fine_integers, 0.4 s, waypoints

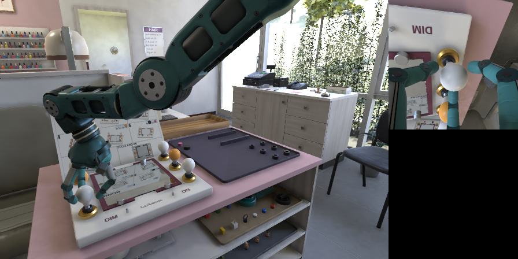R 566 162 97, 18 19 -96, 66 70 26, 52, tips 0 -34 152, 30 17 152, -30 17 152. Base. Camera 21 375 427, 60 -74 -30, -78 -62 -2
56588,16169,9657,11100,28070,3743,5224,0,-3445,15227,2961,1709,15231,-2999,1731,15245,0,0,0

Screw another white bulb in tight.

56731,16190,9644,-3054,31264,4100,5257,0,-3408,15235,3004,1703,15239,-3036,1750,15264,0,0,3
